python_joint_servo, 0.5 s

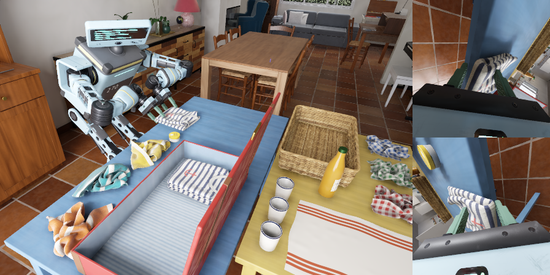R joints 113 30 -97 137 26 -96 14, 468 -69 19, 74 10 -67, -67 3 -74, 61. L joints 113 29 -98 136 26 -97 16, 469 66 20, 75 -10 -66, 66 5 75, 60. Torso joints 283. Base. Camera 1264 -1148 740, -35 77 -54, 90 44 4
right.servo_j([1.968, 0.522, -1.687, 2.385, 0.457, -1.683, 0.245])
right.gripper.move(0.061)
left.servo_j([1.979, 0.502, -1.704, 2.380, 0.445, -1.696, 0.286])
left.gripper.move(0.060)
torso.move(0.283)
base.move(0.000, 0.000, 0.000)

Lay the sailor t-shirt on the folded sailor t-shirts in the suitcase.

right.gripper.move(0.049)
left.gripper.move(0.046)
